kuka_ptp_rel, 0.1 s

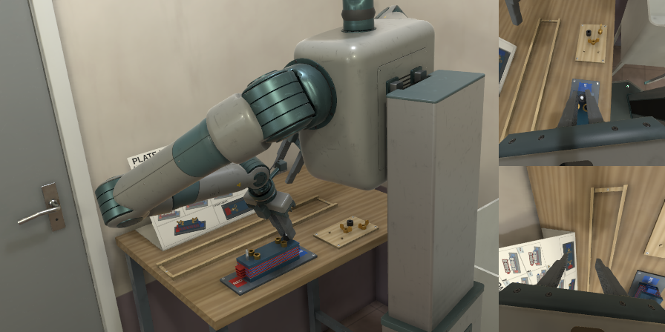R joints 93 58 -130 131 -146 50 -157, 519 -270 160, 43 17 -89, -87 32 -37, 68. L joints 59 23 -104 126 -140 61 24, 349 -72 88, 3 -47 -88, -100 -7 0, 18. Torso joints 896. Base. Camera -593 990 864, 66 -66 -37, -73 -68 -9

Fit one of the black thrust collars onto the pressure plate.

L: PTP_REL {A1 -0.19, A2 0.01, A3 -0.05, A4 -0.23, A5 -0.14, A6 -0.16, A7 -0.14}
L: GRIP(8.6)
